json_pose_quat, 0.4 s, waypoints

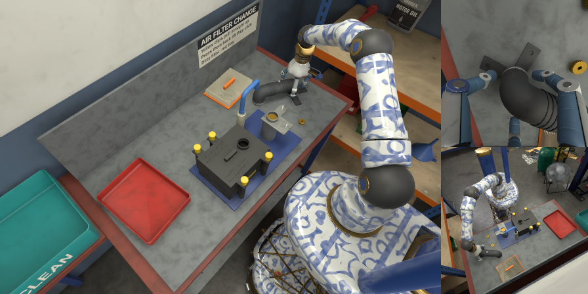R 510 -381 869, -1 0 -100, 49 87 -1, 69, tips 0 -43 147, 37 21 147, -36 21 147. Base. Camera 160 459 1725, 36 -39 -85, -73 -69 1
{"arm": {"position": [0.510, -0.381, 0.869], "rotation": [0.006, -0.256, -0.967, 0.003], "gripper": 0.069, "thumb": [0.000, -0.043, 0.147], "index": [0.037, 0.021, 0.147], "middle": [-0.036, 0.021, 0.147]}, "base": [0.000, 0.000, 0.000]}

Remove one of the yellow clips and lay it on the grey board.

{"arm": {"position": [0.511, -0.381, 0.880], "gripper": 0.072, "thumb": [0.000, -0.044, 0.147], "index": [0.039, 0.022, 0.147], "middle": [-0.038, 0.022, 0.147]}}
